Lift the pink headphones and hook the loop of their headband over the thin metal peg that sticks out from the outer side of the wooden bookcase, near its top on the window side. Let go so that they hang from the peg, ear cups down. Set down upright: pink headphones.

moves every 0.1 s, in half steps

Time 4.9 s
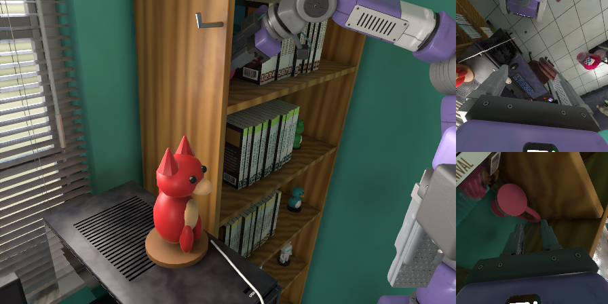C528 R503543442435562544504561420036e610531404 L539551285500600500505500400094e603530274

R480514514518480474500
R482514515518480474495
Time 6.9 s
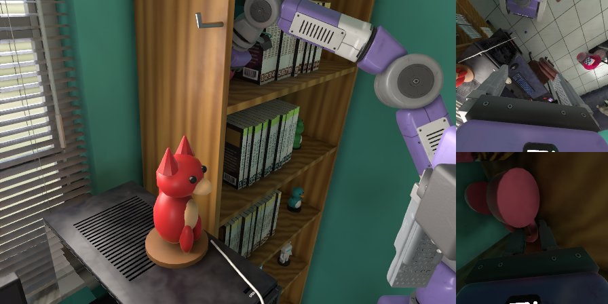C528 R490557452449575542552566446031e586540405 L539551285500600500505500400094e603530274

R500500500500500500469
hold
hold
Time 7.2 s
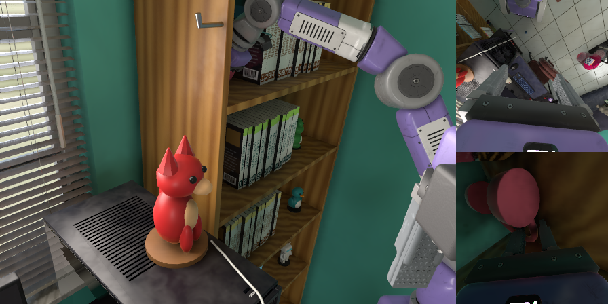C528 R490557452449575542552566446031e586540405 L539551285500600500505500400094e603530274

hold
hold
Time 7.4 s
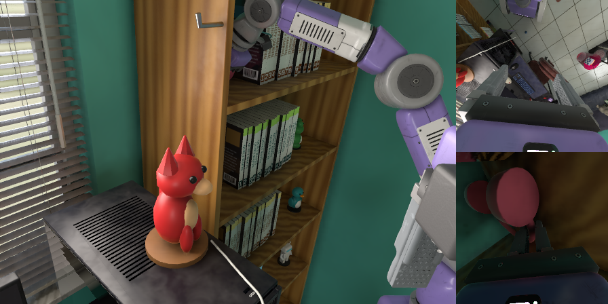C528 R490557452449575542552566446018e586540405 L539551285500600500505500400094e603530274

hold
R503498497
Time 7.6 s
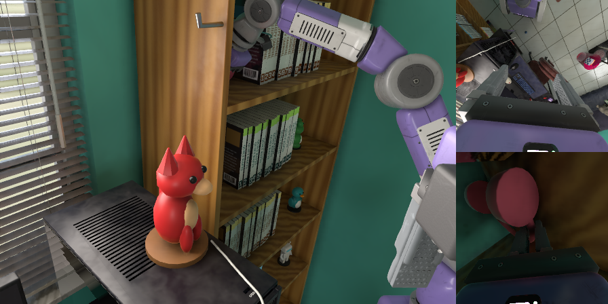C528 R490557452449575542552566446017e586540405 L539551285500600500505500400094e603530274

R512486490
R527474478
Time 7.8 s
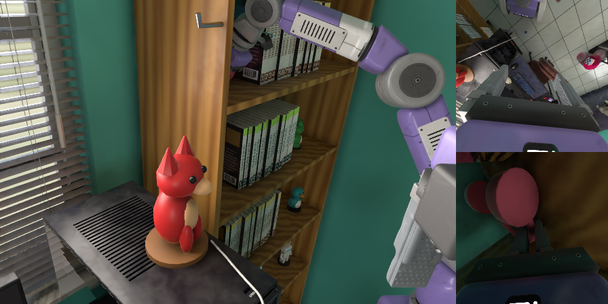C528 R490557452449575542553565446017e587539405 L539551285500600500505500400094e603530274

R548470460
R568472441498500506500
